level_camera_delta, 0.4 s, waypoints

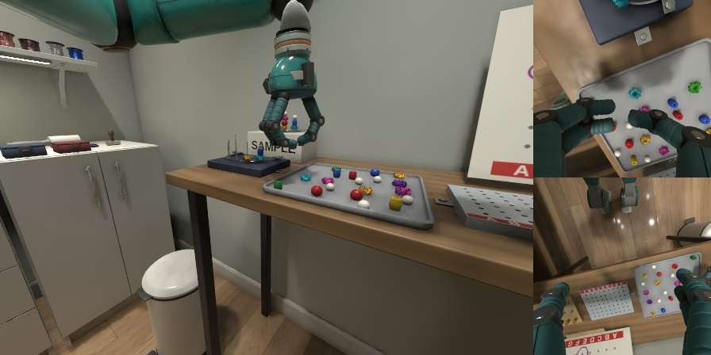R 169 -122 132, 0 100 0, -70 0 71, 126, tips 0 -75 146, 12 74 147, -12 74 147. L 54 50 370, 8 100 1, 85 -7 52, 13, tips 0 15 128, 12 -15 129, -12 -15 129. Base. Camera 923, 0 28 96, 100 0 0

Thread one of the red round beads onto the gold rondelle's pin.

R500500500500500500500 L570523427501571507507t500504502i500497502m500498502
